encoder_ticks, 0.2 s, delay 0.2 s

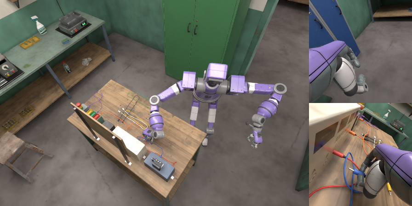R joints 85 59 -71 81 42 -111 140, 464 -507 863, 2 -19 -98, -50 -85 16, 0, tips 18 36 105, 19 56 107, 7 45 63, -10 43 56. L joints 86 97 -75 132 48 -51 82, 422 351 943, 10 -22 -97, -91 -42 0, 11, tips 17 -28 106, 18 -66 108, 7 -43 74, -10 -40 66. Torso joints 425. Base. Camera 1159 -169 2427, -56 -17 -81, -19 98 -8
3010,2721,1239,2972,2522,784,3640,0,18,36,105,19,56,107,7,45,63,-10,43,56,3025,3154,1196,3554,2596,1468,2983,11,17,-28,106,18,-66,108,7,-43,74,-10,-40,66,425,0,0,2048

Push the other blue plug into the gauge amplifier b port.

3040,2679,1205,2865,2486,873,3580,0,20,53,96,23,38,94,7,45,63,-10,42,57,3026,3155,1197,3555,2597,1468,2983,11,17,-28,107,18,-66,108,7,-44,73,-10,-40,66,425,0,0,2048
